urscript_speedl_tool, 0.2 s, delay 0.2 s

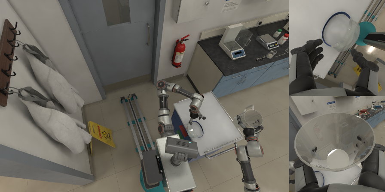R 730 1015 434, 28 23 93, 95 7 -31, 108, tips 0 -65 145, 23 61 147, 0 61 147, -23 59 147. L 447 1290 553, 20 97 -14, -72 5 -69, 75, tips 0 47 145, 23 -45 147, 0 -45 147, -23 -46 146. Base. Camera 2361, 0 85 53, 100 0 0

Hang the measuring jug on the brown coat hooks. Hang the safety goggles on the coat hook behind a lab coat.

speedl(in_tool([0.000, 0.000, 0.000, 0.00, 0.00, 0.00]), a=5) # right
rq_move(66) # right
set_thumb([0.000, 0.000, 0.000]) # right
set_index([0.000, 0.000, 0.000]) # right
set_middle([0.000, 0.000, 0.000]) # right
set_ring([0.000, 0.000, 0.000]) # right
speedl(in_tool([0.030, 0.064, 0.054, -0.30, -0.03, 0.64]), a=5) # left
rq_move(104) # left
set_thumb([0.000, 0.000, 0.000]) # left
set_index([0.000, 0.000, 0.000]) # left
set_middle([0.000, 0.000, 0.000]) # left
set_ring([0.000, 0.000, 0.000]) # left
set_base([0.000, 0.000, 0.00])
